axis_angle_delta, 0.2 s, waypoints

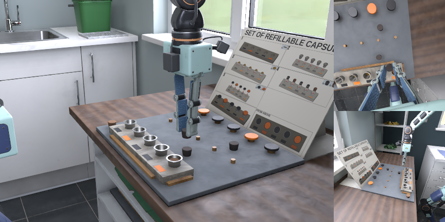R 443 -184 114, 1 -1 -100, -1 -100 1, 24. Camera -34 -797 424, 53 77 -34, 82 -57 0

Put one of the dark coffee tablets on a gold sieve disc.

position: -1.8 3.6 -0.7; rotation: 0.76 0.65 0.06 0.4; gripper: 2.3
